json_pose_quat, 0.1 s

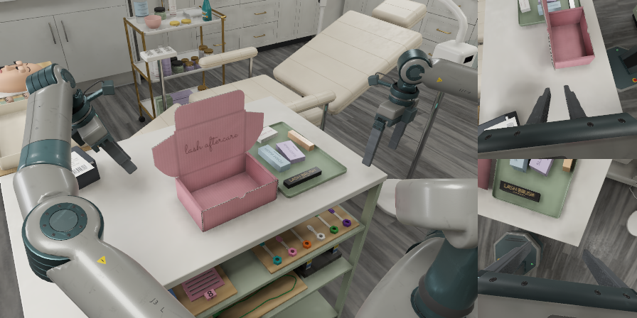R 370 -501 975, 5 6 -100, -5 -100 -6, 128. L 748 78 1036, -9 -41 -91, -98 21 0, 34. Base. Camera 45 390 1597, 57 -56 -60, -70 -71 1
{"right": {"position": [0.370, -0.501, 0.975], "rotation": [0.029, -0.999, 0.026, -0.023], "gripper": 0.128}, "left": {"position": [0.748, 0.078, 1.036], "rotation": [0.168, 0.614, -0.759, 0.137], "gripper": 0.034}, "base": [0.000, 0.000, 0.000]}

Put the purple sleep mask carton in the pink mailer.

{"right": {"position": [0.375, -0.511, 0.970], "rotation": [0.044, -0.998, 0.039, -0.035]}}
